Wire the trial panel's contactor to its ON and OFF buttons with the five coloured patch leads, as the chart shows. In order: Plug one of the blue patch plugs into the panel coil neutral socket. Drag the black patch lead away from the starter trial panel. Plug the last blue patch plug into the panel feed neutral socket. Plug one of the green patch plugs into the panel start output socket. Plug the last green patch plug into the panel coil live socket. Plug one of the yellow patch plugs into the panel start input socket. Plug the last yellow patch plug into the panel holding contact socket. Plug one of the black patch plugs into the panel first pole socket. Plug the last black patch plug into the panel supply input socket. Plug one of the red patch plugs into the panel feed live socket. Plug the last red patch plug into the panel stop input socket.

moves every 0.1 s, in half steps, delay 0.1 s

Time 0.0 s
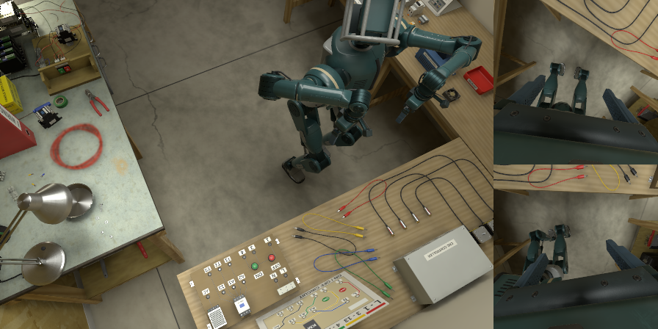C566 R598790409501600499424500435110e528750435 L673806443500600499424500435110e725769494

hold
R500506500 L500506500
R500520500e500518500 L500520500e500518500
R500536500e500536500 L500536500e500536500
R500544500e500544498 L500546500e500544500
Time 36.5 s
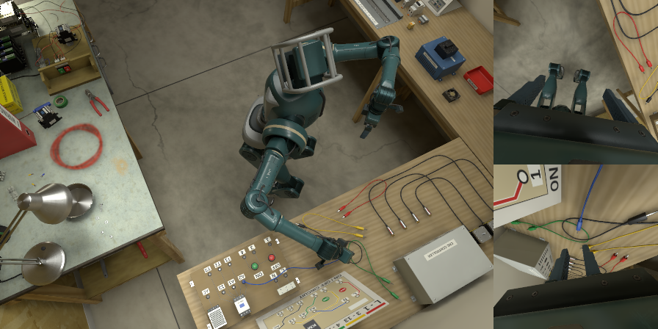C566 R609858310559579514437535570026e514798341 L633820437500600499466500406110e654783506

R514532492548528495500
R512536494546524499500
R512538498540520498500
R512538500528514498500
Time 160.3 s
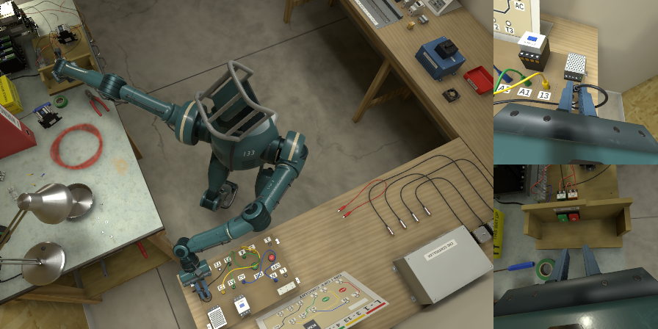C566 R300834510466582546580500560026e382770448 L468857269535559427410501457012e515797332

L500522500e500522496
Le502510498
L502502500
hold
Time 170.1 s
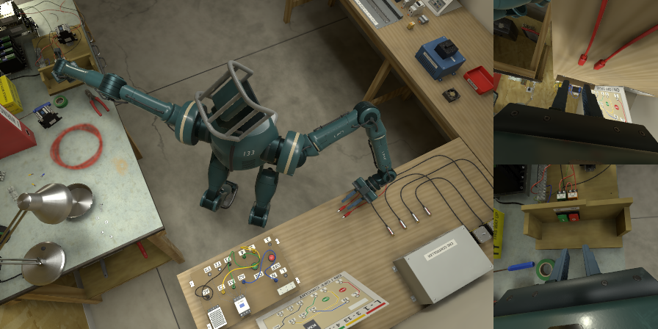C566 R300834510466582546580500560026e382770448 L615867363430552452558503418026e620784427

L510522506504496490500
L504512502502498494500
hold
hold
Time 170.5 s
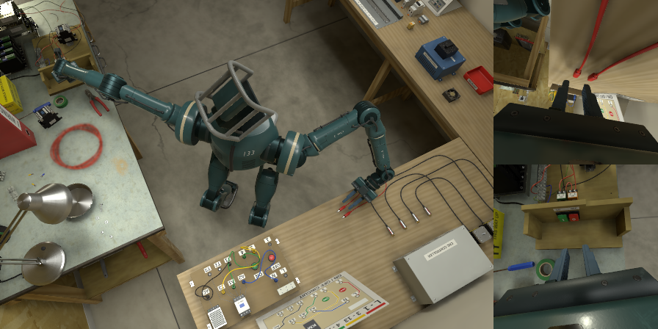C566 R300834510466582546580500560026e382770448 L617871364435558451560500420026e620783427

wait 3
L500502498
L500506496498504500500
L498508496498508502500
L496508496
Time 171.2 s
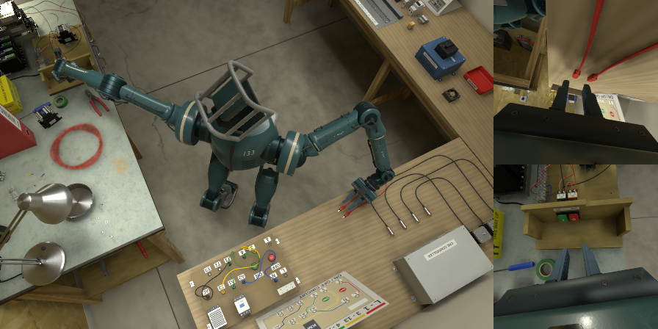C566 R300834510466582546580500560026e382770448 L617872363434557452559500419026e621784427

L496510498500502500500
L494510498
L494510498
L496510498
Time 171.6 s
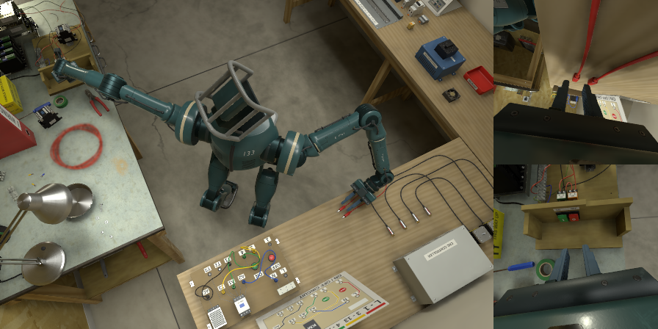C566 R300834510466582546580500560026e382770448 L616874363433557453557500418026e622785425

L496510498
L496510498
L494510498
L494510500
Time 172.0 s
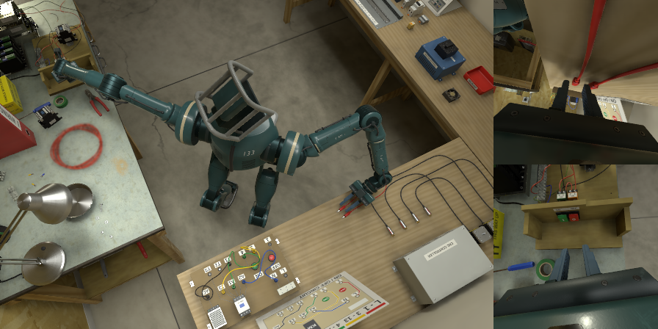C566 R300834510466582546580500560026e382770448 L615877362433557453557500418026e623787425

L496510500
L496510498
L496510498
L500500500
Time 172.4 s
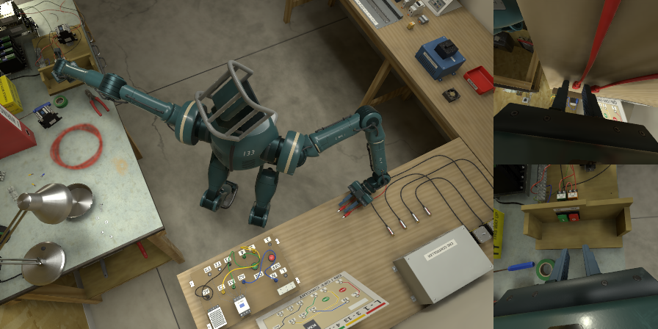C566 R300834510466582546580500560026e382770448 L614878362433557453557499418026e623788425

hold
hold
hold
hold
hold
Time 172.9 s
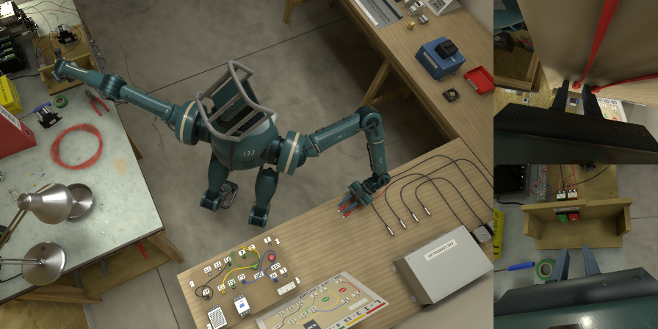C566 R301834510466582546580500560026e382770448 L614878362433557453557500418026e623788425

L500500498500500500474
hold
hold
hold
hold
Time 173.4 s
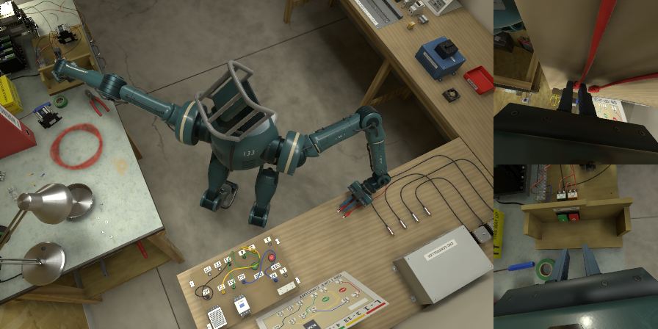C566 R300834510466582546580500560026e382770448 L614878362433557453557500418011e623788425

hold
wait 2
L488500494
L472498484
L450496469500502500500
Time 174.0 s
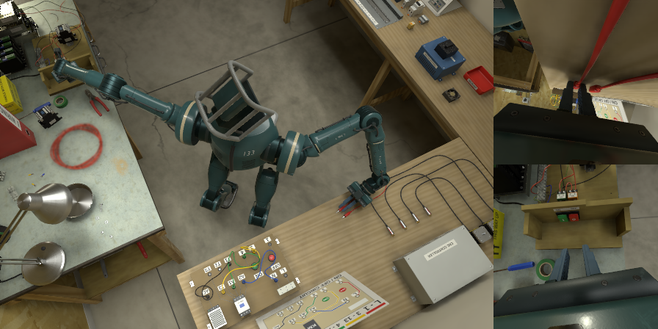C566 R301834510466582546580500560026e382770448 L612878360433557453557500418011e623787425

L430492457500502502500
L415488447502502502500
L403484441502504504500
L397478439500508504500
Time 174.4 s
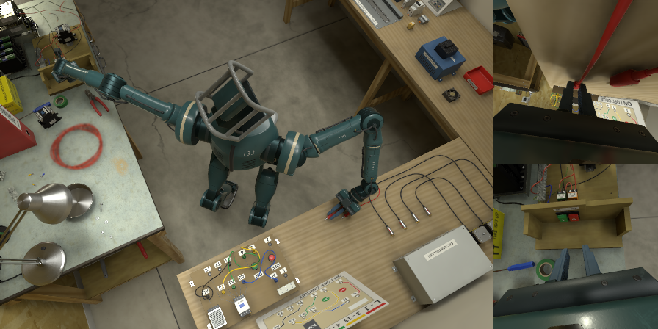C566 R301834510466582546580500560026e382770448 L596876351431557455555501417011e623786422

L399472439498512504500
L405464443494522502500
L413456447488532500500
L427446453482540494500
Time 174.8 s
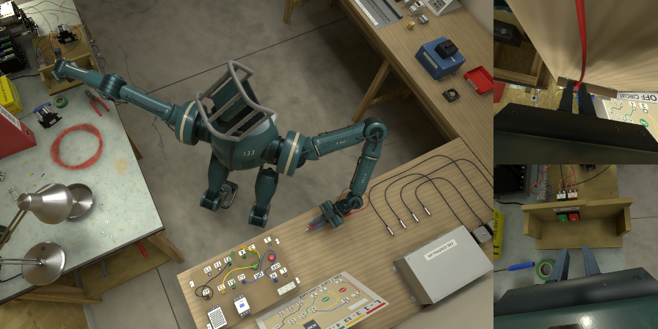C566 R300834510466582546580500560026e382770448 L574869338425555464543500410011e626786412

L440440459478546488500
L456438468474546484500
L470436474470546480500
L482436478468542474500
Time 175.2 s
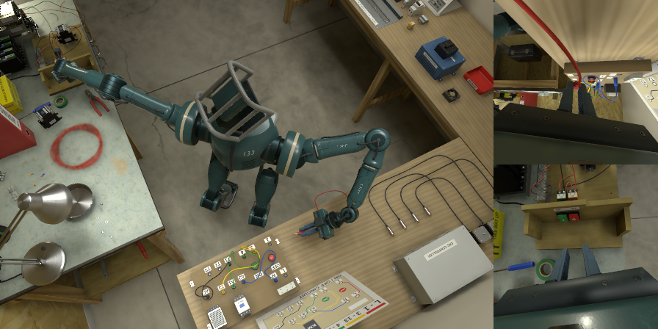C566 R300834510466582546580500560026e382770448 L561854329422560483504477403011e627785400

L486438476468540470500e492478484
L488442472466536468500e492478482
L488448466464534466500e492482478
L486456460464530464500e492482472
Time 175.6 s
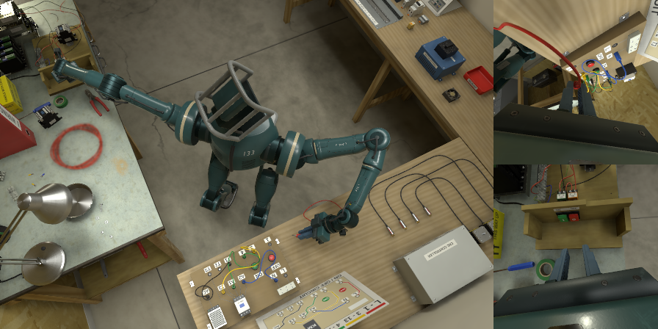C566 R300834510466582546580500560026e382770448 L559841323435575486469457415011e625780396

L485464454464526462500e488480464
L483474446464522460500e483472454
L481482442464520458500e473460448
L481490438464518456500e457442446
